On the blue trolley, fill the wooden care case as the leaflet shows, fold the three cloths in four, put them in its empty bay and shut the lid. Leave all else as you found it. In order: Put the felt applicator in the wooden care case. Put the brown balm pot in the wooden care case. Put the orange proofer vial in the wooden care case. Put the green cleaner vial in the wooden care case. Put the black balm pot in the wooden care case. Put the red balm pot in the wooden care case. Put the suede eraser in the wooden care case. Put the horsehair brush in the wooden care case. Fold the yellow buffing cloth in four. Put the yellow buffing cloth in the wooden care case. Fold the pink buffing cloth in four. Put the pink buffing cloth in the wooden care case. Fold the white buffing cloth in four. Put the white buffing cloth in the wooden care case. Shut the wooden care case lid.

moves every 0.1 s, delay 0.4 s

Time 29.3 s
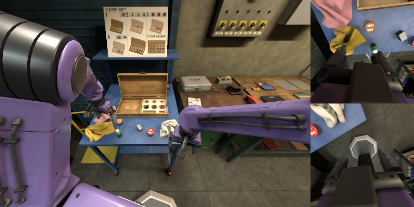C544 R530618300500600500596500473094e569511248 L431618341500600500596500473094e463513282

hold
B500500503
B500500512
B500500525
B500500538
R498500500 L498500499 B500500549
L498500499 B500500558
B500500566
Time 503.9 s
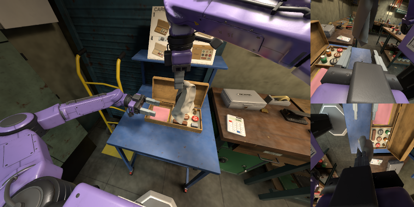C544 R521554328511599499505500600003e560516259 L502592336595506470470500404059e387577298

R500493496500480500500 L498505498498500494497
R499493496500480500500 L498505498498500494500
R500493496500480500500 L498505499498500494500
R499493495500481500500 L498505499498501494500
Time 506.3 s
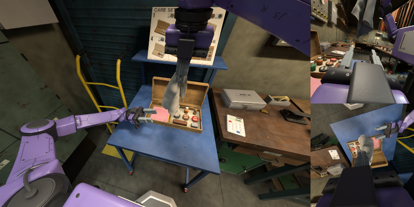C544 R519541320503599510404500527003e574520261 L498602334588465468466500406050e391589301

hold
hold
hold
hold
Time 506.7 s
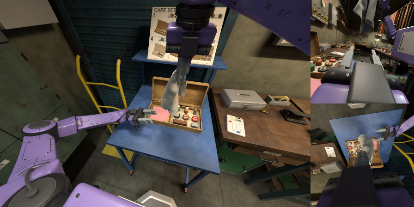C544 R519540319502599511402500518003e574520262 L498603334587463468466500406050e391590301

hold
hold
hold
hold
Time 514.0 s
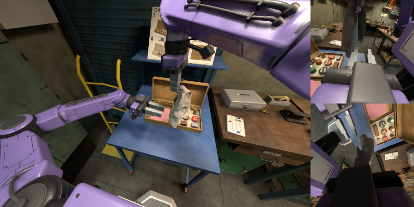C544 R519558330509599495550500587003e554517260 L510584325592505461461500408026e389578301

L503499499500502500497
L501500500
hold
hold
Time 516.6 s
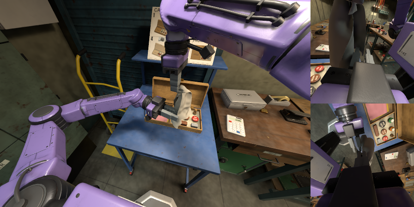C544 R519558330509599495550500587003e554517260 L525583318587504450450500413018e401579311

hold
L500500500500497500500
L501500500500494500500
L502500500500489500500
L502500499500486500500
L503500499500483500500
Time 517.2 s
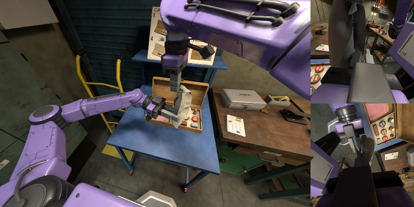C544 R519558330509599495550500587003e554517260 L525583318587504450450500413018e400579310

L503500499500481500500
L504500500500480500500
L505500500500481500500
L505500500500482500500
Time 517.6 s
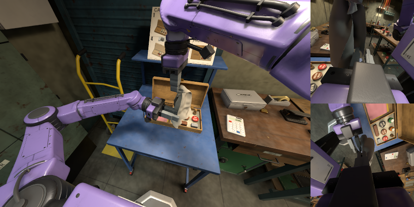C544 R519558330509599495550500587003e554517260 L525583318592503462462500408018e396578307

L505500500500483500500
L504500500500486500500
L502500500500490500500
L501500501500494500500
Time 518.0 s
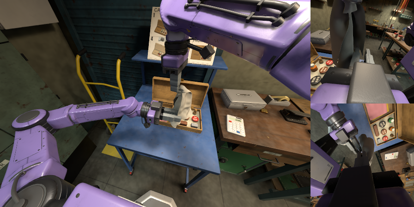C544 R519558330509599495550500587003e554517260 L527583318598503483483500401018e392578304

hold
hold
hold
hold
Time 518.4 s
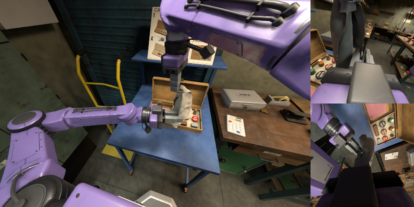C544 R519558330509599495550500587003e554517260 L528583318600503498498500400018e391578302

L502500500
L503500500
L504501501
L505501501
L504501501
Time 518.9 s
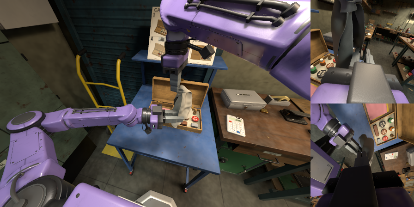C544 R519558330509599495550500587003e554517260 L528583318600503500500500400018e391578303

L503501501
hold
L501500500
hold
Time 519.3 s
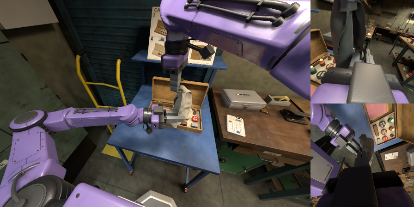C544 R519558330509599495550500587003e554517260 L530584318600503500500500400018e392578304

L500500500500500500495
L500500500
hold
hold
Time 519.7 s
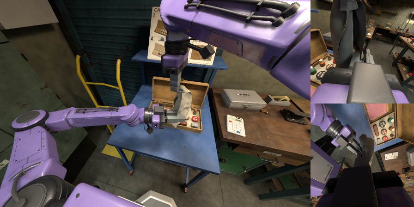C544 R519558330509599495550500587003e554517260 L530584318600503500500500400018e392579304

hold
hold
hold
hold
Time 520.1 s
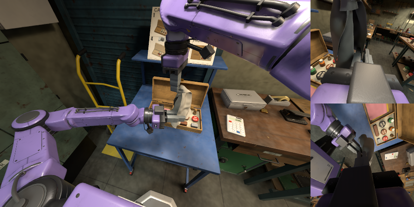C544 R519558330509599495550500587003e554517260 L530584318600503500500500400013e392579304

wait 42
L500500500500500500494
hold
hold
hold
hold
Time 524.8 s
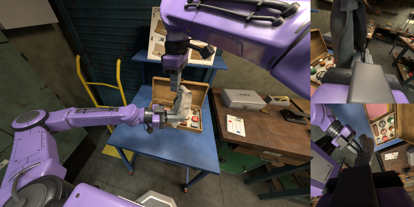C544 R519558330509599495550500587003e554517260 L530584318600503500500500400013e392579304

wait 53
L501500500500500500507
hold
hold
hold
hold
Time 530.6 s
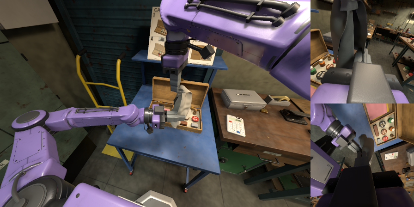C544 R519558330509599495550500587003e554517260 L530584318600503500500500400009e392579304

hold
L498499499
L497499499
L495500499
L495500499
L495500499
hold
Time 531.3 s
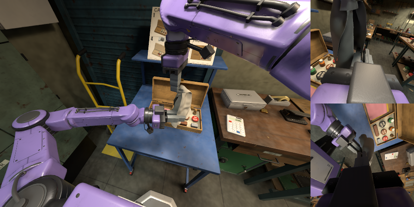C544 R519558330509599495550500587003e554517260 L530584318600503500500500400014e392579304

L498500500
hold
hold
hold
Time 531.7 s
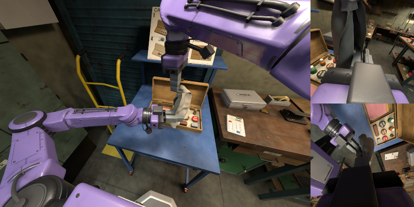C544 R519558330509599495550500587003e554517260 L528584318600503500500500400014e391579302

L499500500
L497500500
L496499500
L494499500
L494499500
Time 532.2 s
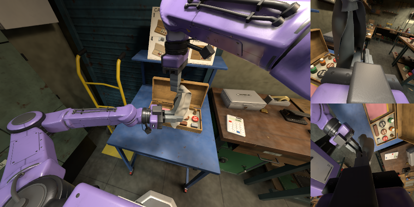C544 R519558330509599495550500587003e554517260 L528584318600503500500500400014e391579302

L494500500
L496500500
L497500500
hold
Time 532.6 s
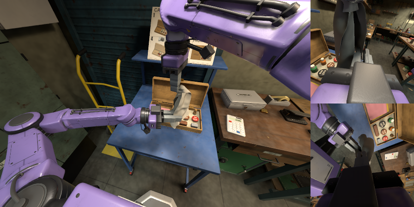C544 R519558330509599495550500587003e554517260 L526584318600503500500500400014e389578301

hold
hold
hold
hold
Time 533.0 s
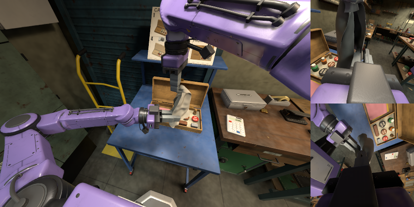C544 R519558330509599495550500587003e554517260 L525584318600503500500500400014e388578300

hold
L500500501
L500500502
L500500503
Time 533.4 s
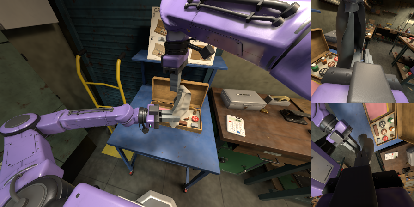C544 R519558330509599495550500587003e554517260 L525584318600503500500500400014e388578300

L500500503
L500500503
L500500503
hold
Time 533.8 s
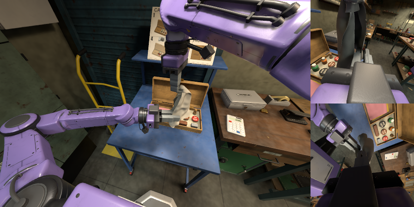C544 R519558330509599495550500587003e554517260 L525584319600503500500500400014e388578300

hold
hold
hold
hold
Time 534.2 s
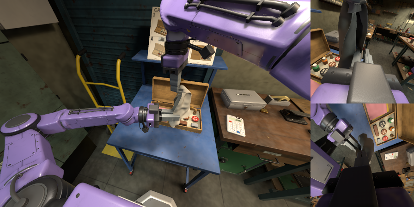C544 R519558330509599495550500587003e554517260 L525584320600503500500500400014e388578300

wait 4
L499500500500500500495
L498499501
L498499501500500500495
hold
L499500500
hold
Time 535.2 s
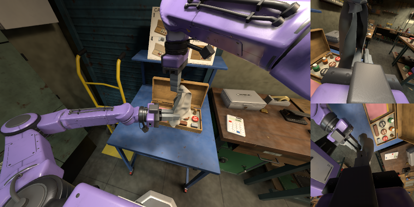C544 R519558330509599495550500587003e554517260 L524584320600503500500500400007e388578300

hold
hold
hold
R501500499500500501500 L499499501500500502500
R502500499501500502500 L498498501501501503500
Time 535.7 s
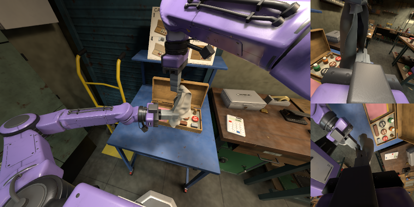C544 R519558330509599495550500587003e554517260 L524584320600503500500500400002e388578299

R505501498502499504500 L496495502501502507500
R508502498503498505500 L494493503501503510500
R510502497504498507500 L492491505501504514500
R512502496505497509500 L490490506501504516500
R512503496505497510500 L489489508501504518500
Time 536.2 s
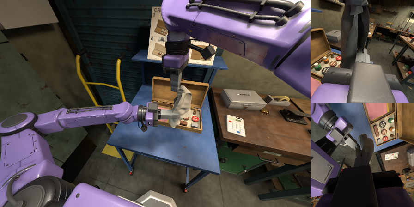C544 R519558329507600496550500587003e556516259 L523583321600506499499500400002e388575299

R512503496505496510500 L488488508501504519500
R512503496505497510500 L488487508501504519500
R511503496505497510500 L488487508501505519500
R510504496505497510500 L489487507502505519500
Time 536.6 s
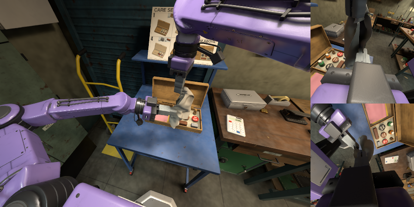C544 R523559329498600501547500588003e564514255 L520580322597523494494501400002e388562298

R509505497505497509500 L490488507502504519500
R507507497504497510500 L491487507503504520500
R505508497504497510500 L491487507503504520500
R505508497504497510500 L492486508504504521500e521472502
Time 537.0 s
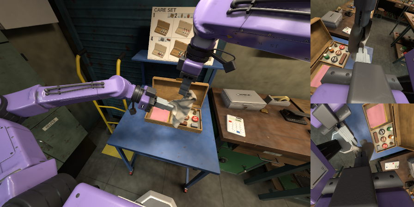C544 R527561327486599506543500590003e575513250 L516576325589544490489500401002e390551296

R504508497504498510500 L492486508504504521500e523473502
R504508497504498510500 L492486508504504521500e526472501
R504509497504498510500 L492486508504504520500
R504508497504497510500 L492487507504503520500
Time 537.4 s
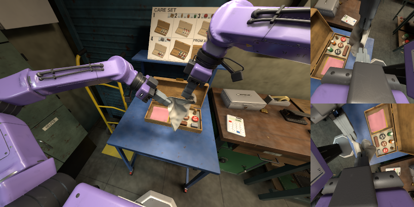C544 R528563326474596511540500592003e584514247 L513571328576563488484501401002e396541296

R504507497504497509510 L492487507504503520500
R503505498504498508508 L493489506504503519500
R503504499503499506518 L494491506504503518500
R502502499502499505500 L495493505504502518500
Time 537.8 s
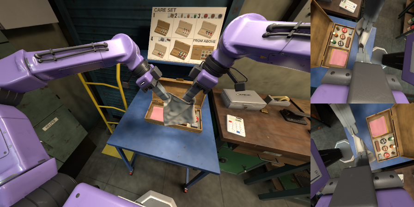C544 R530566325463592515538500593003e592516245 L510567330558580488479501402002e405532296

R501502499502499505513 L495493505504502518500
R501501499502499505500 L496493505504502517500
R503501498502499506510 L496493505504502516500
R506500497503499507500e519512495 L497495504504501515500
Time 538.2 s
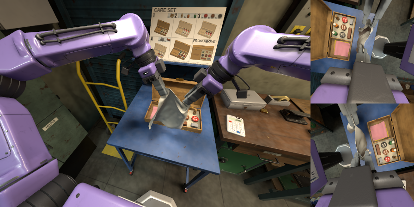C544 R531568325455588517536500593021e598519243 L508564332539592491476500403002e415525295

R509501496503500509506 L497496503504501513500
R514502495504500511500 L498497502503500510500
R519504493505500513500 L499498501502500507500
R524508492505500515500 L499499501501500505500
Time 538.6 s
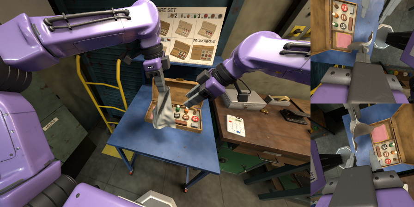C544 R532568324449584519535500594041e602521242 L506561334521598494474500403002e424519294

R528511491505500516503
R528515492506500516500
R526520492506500516500
R520527494505500515500
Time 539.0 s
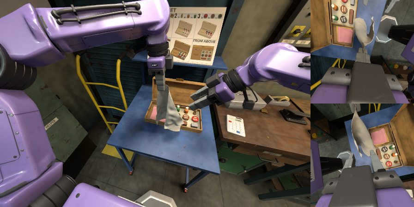C544 R537569322438575523535500594047e613529237 L506561335511599497474500403002e429517292

R514533495505499514500
R509538497505499513500
R507541497505500512500
R506539498504500512500
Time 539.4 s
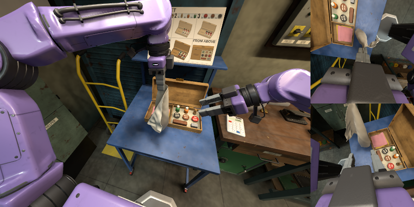C544 R546576320425560528535500594050e624543229 L506561335510599497474500403002e430517292

R506535497503500510500
R504526498503500508500
R503518499502500505500
hold
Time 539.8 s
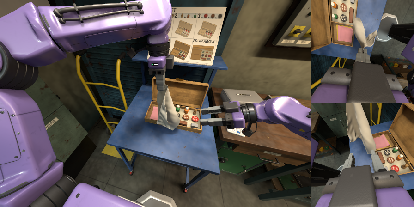C544 R549589319417547530534500594050e629555226 L506561335510599497474500403002e430517292

hold
hold
hold
hold
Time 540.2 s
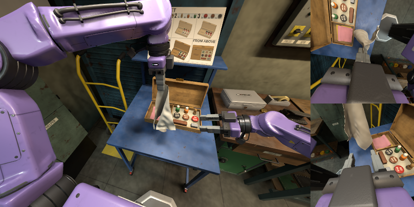C544 R550596318414539531534500594050e631561225 L506561335510599497474500403002e430517292

hold
hold
hold
hold
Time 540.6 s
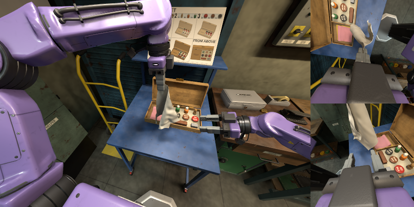C544 R550596318414539531534500594050e631561225 L506561335510599497474500403002e430517292

hold
hold
hold
hold
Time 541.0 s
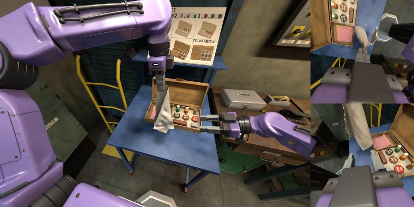C544 R550596318414539531534500594050e631561225 L506561335510599497474500403002e430517292

hold
hold
hold
hold
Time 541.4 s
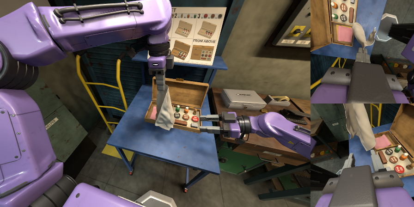C544 R550596318414539531534500594050e631561225 L506561335510599497474500403002e430517292

hold
hold
hold
hold
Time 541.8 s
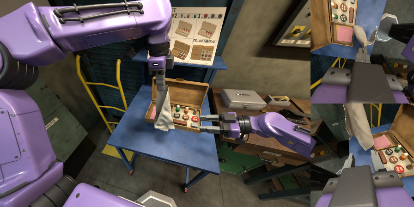C544 R550596318414539531534500594050e631561225 L506561335510599497474500403002e430517292

hold
hold
hold
hold
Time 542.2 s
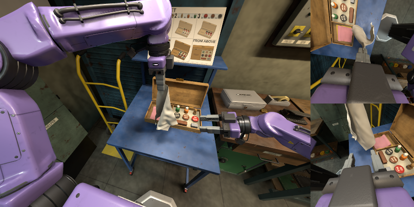C544 R550596318414539531534500594050e631561225 L506561335510599497474500403002e430517292

hold
hold
hold
hold
